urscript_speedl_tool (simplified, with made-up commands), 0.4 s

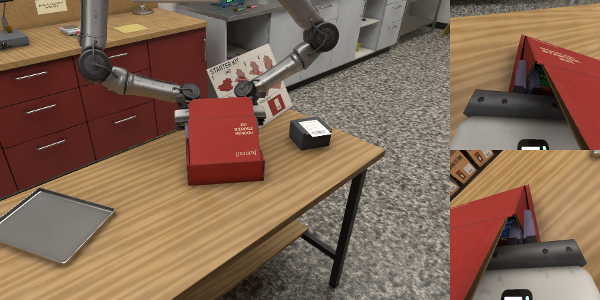R -117 624 1066, 8 47 -88, -100 7 -6, 2. L 97 623 1091, 12 46 -88, -98 -8 -18, 2. Base. Camera 740, 0 53 85, 100 0 0

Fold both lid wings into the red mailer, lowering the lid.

right: speedl(in_tool([0.000, 0.000, 0.000, 0.00, 0.00, 0.00]), a=5)
right: rq_move(255)
left: speedl(in_tool([-0.002, -0.003, -0.006, -0.01, 0.01, 0.10]), a=5)
left: rq_move(205)
set_base([0.000, 0.000, 0.000])
